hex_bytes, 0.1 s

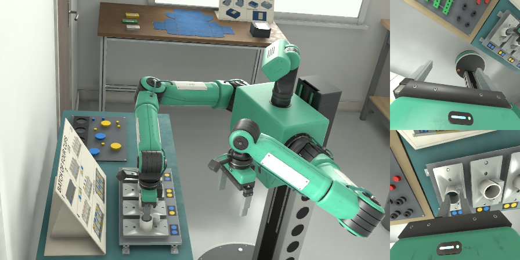R -32 1135 1327, 0 100 0, -13 0 99, 24. L 208 892 1138, 0 100 0, -45 0 89, 110. Camera 1228, 6 51 86, 99 -12 0

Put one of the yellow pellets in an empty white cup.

809811774800800800C7E800800800800800800000
